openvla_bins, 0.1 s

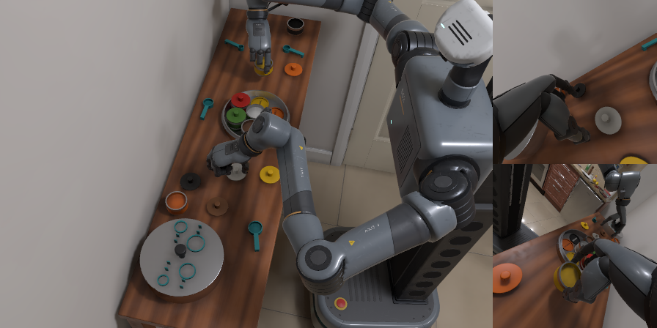R 50 -317 1565, -1 55 83, 3 83 -55, 33, tips 16 12 123, 26 79 125, 6 44 66, -13 41 58. L -51 14 1355, -1 56 83, 100 0 1, 50, tips 17 -1 124, 28 -91 125, 6 -44 74, -13 -40 67. Base. Camera 1209, 0 -56 -83

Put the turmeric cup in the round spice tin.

126 138 116 128 122 120 48 128 128 128 128 128 128 128 128 128 128 129 127 123 142 122 128 129 129 133 128 128 128 128 128 128 128 128 128 128 128 128 128 128 128
